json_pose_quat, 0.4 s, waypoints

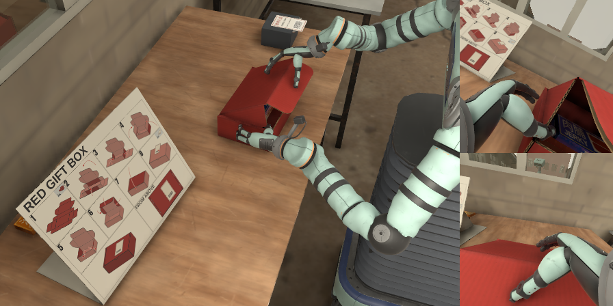R 523 -16 159, 23 54 -81, 93 -36 3, 81, tips 15 -11 103, 18 89 104, 3 90 105. L 562 127 79, 46 -83 -31, -87 -49 1, 57, tips 13 -4 104, 18 -74 105, 4 -74 106. Base. Camera 304 1119 1033, 22 -66 -72, -95 -32 0
{"right": {"position": [0.523, -0.016, 0.159], "rotation": [0.162, -0.782, -0.543, -0.261], "gripper": 0.081, "thumb": [0.015, -0.011, 0.103], "index": [0.018, 0.089, 0.104], "middle": [0.003, 0.090, 0.105]}, "left": {"position": [0.562, 0.127, 0.079], "rotation": [0.300, 0.700, -0.407, 0.505], "gripper": 0.057, "thumb": [0.013, -0.004, 0.104], "index": [0.018, -0.074, 0.105], "middle": [0.004, -0.074, 0.106]}, "base": [0.000, 0.000, 0.000]}

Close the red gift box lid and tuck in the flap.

{"right": {"position": [0.544, -0.022, 0.135], "rotation": [0.101, -0.791, -0.507, -0.326], "gripper": 0.076, "thumb": [0.010, -0.011, 0.103]}, "left": {"position": [0.563, 0.128, 0.076], "rotation": [0.297, 0.699, -0.407, 0.507], "gripper": 0.056, "thumb": [0.007, -0.005, 0.104]}}
